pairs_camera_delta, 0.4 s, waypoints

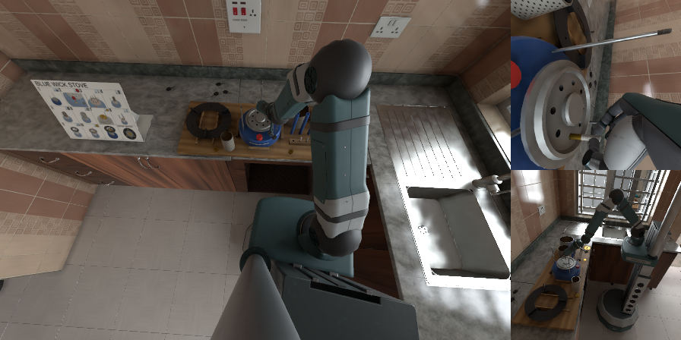R 66 -297 853, 35 -18 92, -80 -58 19, 0, tips 17 35 106, 19 55 108, 7 43 69. Base. Head 12 67. Camera 831, 0 -39 -92

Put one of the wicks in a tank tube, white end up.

position x=+0 y=+9 z=+22 rotation rx=+0.1 ry=+0.1 rz=+0.1 grip=+1 thumb thumb_x=+0 thumb_y=+2 thumb_z=-1 index index_x=+0 index_y=-2 index_z=-1 middle middle_x=+0 middle_y=+0 middle_z=+0 | base forward=+0 left=+0 turn_left=+0.0
